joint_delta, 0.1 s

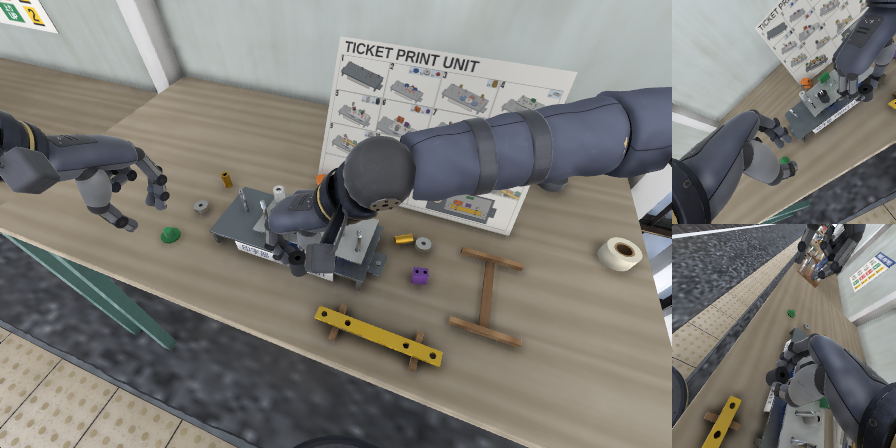R joints 99 26 -101 120 71 -49 37, 414 49 959, 0 0 -100, 41 91 0, 20, tips 15 30 124, 24 65 125, 7 64 125, -10 43 56, -22 42 51. L joints 71 80 -52 134 84 -73 29, 429 251 1051, 0 0 -100, -91 42 0, 28, tips 15 -25 125, 24 -68 125, 6 -68 125, -10 -40 66, -21 -39 60. Torso joints 665. Base. Head 0 50. Camera 138 -11 1374, 64 1 -77, 0 -100 -1

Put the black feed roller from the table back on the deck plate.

R509527507459639531288485t501517495i499493498m500491496r500500500l500500500 L500500500500500500500501t500500500m500500500r500500500l500500500 B500500500
